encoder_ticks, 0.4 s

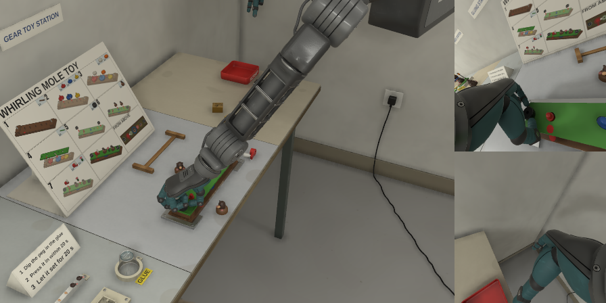R joints 82 17 -91 91 -125 88 -57, 560 25 200, -1 32 -95, 74 -64 -22, 72, tips 15 -12 123, 16 105 124, 6 44 75, -10 40 66. L joints 65 112 -126 85 -14 -5 135, 152 792 24, 1 0 -100, -63 -77 -1, 16, tips 18 -25 106, 18 -69 107, 7 -44 69, -10 -41 61. Torso joints 385. Base. Camera -514 1403 862, 52 -61 -59, -75 -66 1
2977,2238,1009,3089,625,3045,1405,72,15,-12,123,16,105,124,6,44,75,-10,40,66,2789,3324,616,3016,1883,1988,3583,16,18,-25,106,18,-69,107,7,-44,69,-10,-41,61,385,0,0,2048

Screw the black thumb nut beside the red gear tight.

2977,2238,1009,3089,626,3045,1404,72,15,-12,123,16,106,124,6,44,75,-10,40,66,2505,3266,834,3080,2324,1771,3539,11,17,-31,104,18,-63,105,6,-44,73,-10,-40,64,384,0,0,2048
